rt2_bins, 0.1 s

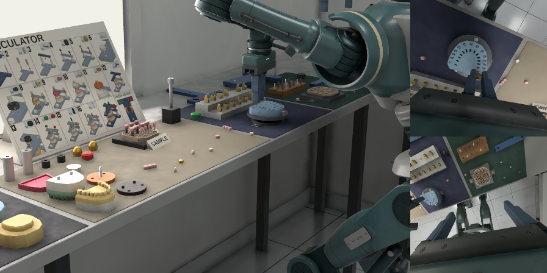R 325 -135 291, 0 0 -100, 0 -100 0, 110. L 346 176 74, 0 0 -100, -25 97 0, 13. Base. Camera -822 1534 553, 67 -67 -31, -70 -71 0

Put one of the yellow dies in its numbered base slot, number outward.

0 128 128 128 128 128 128 0 128 128 127 128 128 128 234 128 128 128
